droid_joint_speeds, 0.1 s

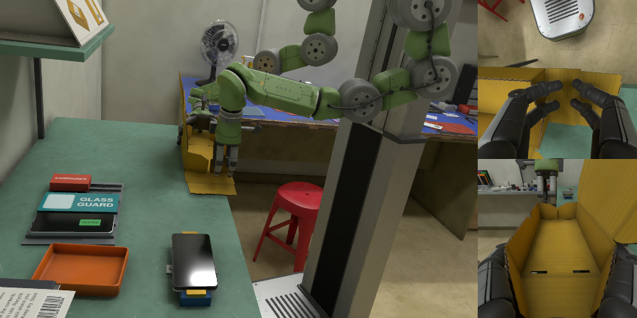R joints 49 -14 66 10 112 -141 14, 384 -245 872, 25 92 -30, 97 -25 2, 126, tips 18 -68 147, 18 76 142, -18 76 144, -18 -69 147. L joints -28 -25 74 49 49 -118 -38, 412 -22 880, -5 -16 -99, 28 95 -17, 14, tips 18 30 147, 18 0 139, -18 -3 140, -18 30 147. Torso joints 775. Base. Camera 869 924 1336, -44 -82 -38, -90 42 13

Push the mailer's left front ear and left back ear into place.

[0.00, -0.01, 0.01, 0.00, 0.00, 0.00, 0.00, 0.10, 0.000, 0.000, 0.000, 0.000, 0.000, 0.000, 0.000, 0.000, 0.000, 0.000, 0.000, 0.000, -0.05, 0.02, -0.01, -0.01, -0.02, 0.02, 0.04, 0.61, 0.000, 0.000, 0.000, 0.000, -0.045, 0.005, 0.000, -0.041, 0.004, 0.000, 0.000, 0.000, -0.001, 0.000, 0.000, 0.00]
